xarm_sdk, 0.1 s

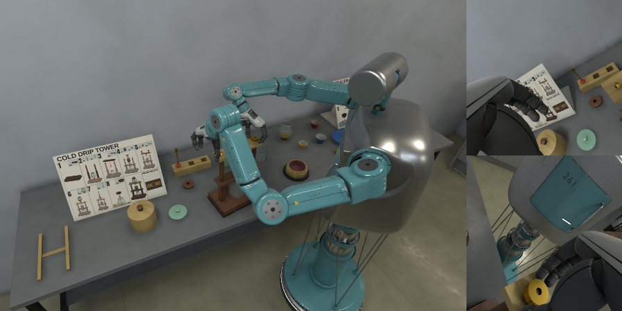R 473 -30 329, -1 0 -100, -99 16 1, 36, tips 15 21 124, 21 72 126, 4 72 125. L 562 257 448, 0 0 -100, -90 43 0, 74, tips 15 -2 124, 21 -91 126, 4 -91 125. Base. Camera 222 960 1104, 25 -71 -65, -94 -35 2
right.set_servo_cartesian([472.6, -29.5, 329.3, 179.6, 0.1, -99.3])
right.set_gripper_position(321)
right.move_thumb(15.1, 21.2, 124.5)
right.move_index(21.1, 72.5, 125.8)
right.move_middle(4.5, 72.4, 125.1)
left.set_servo_cartesian([561.6, 256.7, 447.7, 179.9, -0.3, -115.7])
left.set_gripper_position(657)
left.move_thumb(15.0, -1.9, 124.3)
left.move_index(21.2, -91.1, 125.7)
left.move_middle(3.7, -91.0, 125.4)
base.move(0.0, 0.0, 0.0)

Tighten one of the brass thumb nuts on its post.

right.set_servo_cartesian([472.6, -29.3, 329.6, 179.8, -0.1, -99.3])
right.set_gripper_position(226)
right.move_thumb(15.1, 27.1, 124.4)
right.move_index(21.1, 66.3, 125.8)
right.move_middle(4.5, 67.4, 125.1)
left.set_servo_cartesian([561.3, 256.8, 447.8, 179.9, -0.3, -115.7])
left.set_gripper_position(661)
left.move_thumb(15.1, -1.6, 124.2)
left.move_index(21.2, -90.9, 125.5)
left.move_middle(3.8, -90.7, 125.4)
